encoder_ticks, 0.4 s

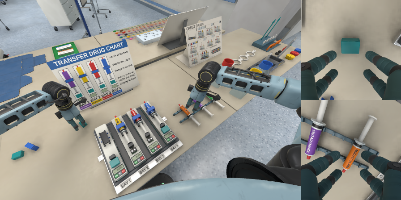R joints 71 73 -85 111 81 -79 -98, 428 -324 95, 1 2 -100, -72 70 0, 34, tips 19 -25 131, 19 25 131, -19 24 131, -19 -24 131. L joints 73 50 -91 86 -102 84 -103, 490 294 50, -10 12 -99, -78 -63 0, 47, tips 19 32 131, 19 -32 131, -19 -32 131, -19 31 131. Torso joints 680. Base. Camera 126 -18 612, 59 -14 -79, -24 -97 0
2859,2879,1079,3307,2964,1153,938,34,19,-25,131,19,25,131,-19,24,131,-19,-24,131,2877,2611,1017,3027,883,3007,878,47,19,32,131,19,-32,131,-19,-32,131,-19,31,131,680,0,0,2048

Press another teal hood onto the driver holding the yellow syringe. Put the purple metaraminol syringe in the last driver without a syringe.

2848,2874,1093,3163,2983,1162,1033,34,19,-25,131,19,25,131,-19,24,131,-19,-24,131,2877,2611,1017,3026,884,3007,878,47,19,32,131,19,-31,131,-19,-32,131,-19,31,131,680,0,0,2048
